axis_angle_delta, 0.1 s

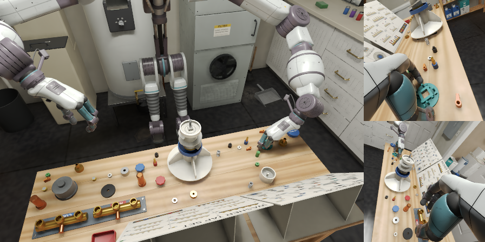R 527 -354 334, 0 1 -100, 53 85 1, 49, tips 21 23 153, 34 93 155, 9 93 155. L 540 392 17, -13 -5 -99, -36 93 0, 42, tips 22 -15 149, 21 -101 150, 8 -55 92. Camera 1079 -138 835, -68 15 -72, 23 97 -2

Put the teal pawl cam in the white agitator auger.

right position: 0.0 0.0 0.0; rotation: 0.32 0.24 0.92 0.1; gripper: 5.0; thumb: 0.0 0.0 0.0; index: 0.0 0.0 0.0; middle: 0.0 0.0 0.0
left position: 0.0 0.0 -0.1; rotation: -0.96 -0.22 -0.15 0.1; gripper: 3.7; thumb: 0.1 -0.5 -0.9; index: 0.2 0.5 -0.8; middle: 0.0 0.0 0.0
